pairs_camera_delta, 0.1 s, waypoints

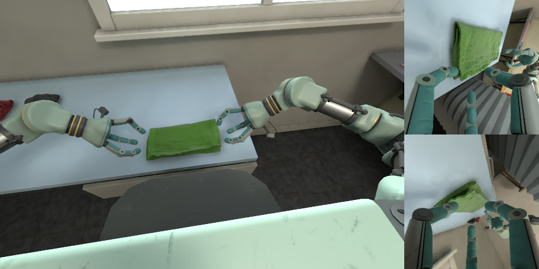R 86 -13 566, -76 45 47, -52 2 -86, 58, tips 0 -37 147, 32 18 147, -32 19 147. L -220 22 542, 76 28 59, 44 -88 -16, 58, tips 0 37 147, 32 -18 147, -32 -19 146. Base. Head -8 56. Camera 1365, 0 -56 -83

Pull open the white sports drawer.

R: position x=+1 y=-20 z=-29 rotation rx=+1.7 ry=+9.7 rz=-6.5 thumb thumb_x=+0 thumb_y=+0 thumb_z=+0 index index_x=+0 index_y=+0 index_z=+0 middle middle_x=+0 middle_y=+0 middle_z=+0 | L: position x=-9 y=-19 z=-30 rotation rx=-1.5 ry=-9.6 rz=+6.4 grip=+1 thumb thumb_x=+0 thumb_y=+0 thumb_z=+0 index index_x=+0 index_y=+0 index_z=+0 middle middle_x=+0 middle_y=+0 middle_z=+0 | base forward=+0 left=+0 turn_left=+0.0 | head pan=-0.1 tilt=+0.0
